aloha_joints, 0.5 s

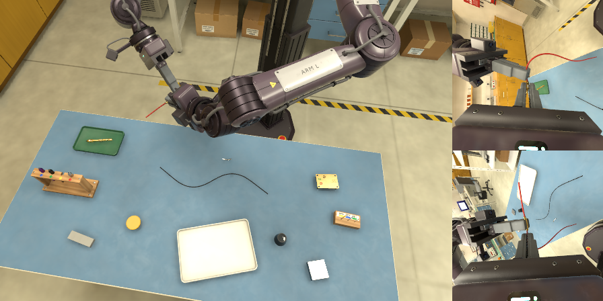R joints 92 7 -108 73 -27 27 -9, 520 204 316, -9 74 -66, -3 -67 -74, 1. L joints 53 61 -55 80 -64 39 124, 546 225 308, 13 -86 -49, -19 47 -86, 6. Torso joints 879. Camera 719 678 895, -30 -38 -88, -81 59 2
[0.931, 1.058, -0.965, 1.390, -1.113, 0.676, 2.163, 0.05, 1.613, 0.118, -1.887, 1.277, -0.463, 0.464, -0.152, 0.01, 0.879]

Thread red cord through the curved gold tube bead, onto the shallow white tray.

[0.931, 1.058, -0.965, 1.390, -1.113, 0.676, 2.163, 0.05, 1.613, 0.118, -1.887, 1.277, -0.463, 0.464, -0.152, 0.00, 0.879]
